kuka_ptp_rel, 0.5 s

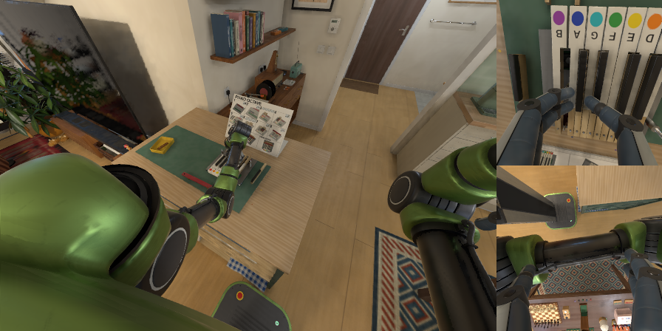R joints -3 76 130 -2 114 1, 271 -206 1447, 0 0 -100, 100 0 0, 126, tips 0 -75 146, 12 74 147, -12 74 147. L joints 16 34 77 -33 -99 -115, 636 429 971, 0 -11 -99, 0 99 -11, 15, tips 0 16 145, 12 -16 146, -12 -15 147. Torso joints 659. Base. Head 30 48. Camera 104 40 1663, 58 33 -75, 50 -87 0

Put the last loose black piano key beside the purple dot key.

L: PTP_REL {A1 -5.76, A2 -0.37, A3 3.69, A4 -2.72, A5 -5.03, A6 1.94}
L: GRIP(19.4)
L: SET_thumb({thumb_x 0.0, thumb_y -1.1, thumb_z 0.1})
